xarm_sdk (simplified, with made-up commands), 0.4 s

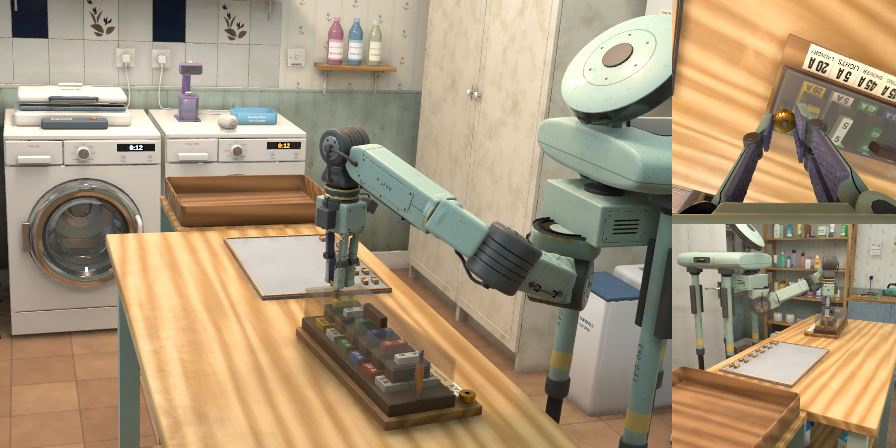R 663 -62 127, -1 1 -100, -42 91 1, 24. Base. Camera 1184 1472 708, -30 -91 -28, -95 30 6
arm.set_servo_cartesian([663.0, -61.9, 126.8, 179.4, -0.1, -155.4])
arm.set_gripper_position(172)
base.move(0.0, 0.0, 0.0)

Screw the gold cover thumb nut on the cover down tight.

arm.set_servo_cartesian([661.6, -62.4, 127.0, 179.2, -0.5, -171.4])
arm.set_gripper_position(117)
